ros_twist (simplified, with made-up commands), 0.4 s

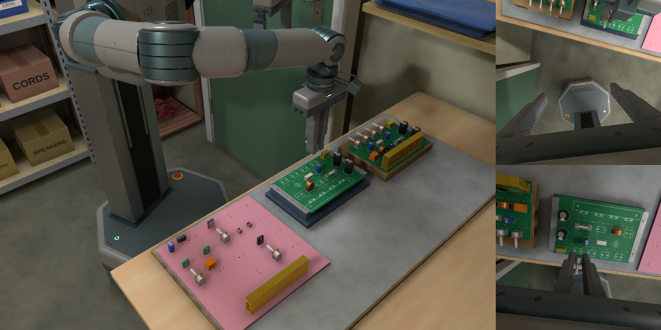R 640 -113 103, 0 0 -100, -38 -93 0, 16. L 472 -1 265, 0 0 -100, 0 -100 0, 128. Base. Camera 910 -939 753, -38 67 -64, 88 47 -2

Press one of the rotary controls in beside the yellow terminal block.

right_twist: {linear: {x: -0.001, y: 0.000, z: -0.015}, angular: {x: 0.00, y: 0.00, z: 0.00}}
right_gripper: {position: 0.000}
left_twist: {linear: {x: 0.000, y: 0.000, z: 0.000}, angular: {x: 0.00, y: 0.00, z: 0.00}}
left_gripper: {position: 0.128}
cmd_vel: {linear: {x: 0.000, y: 0.000}, angular: {z: 0.000}}
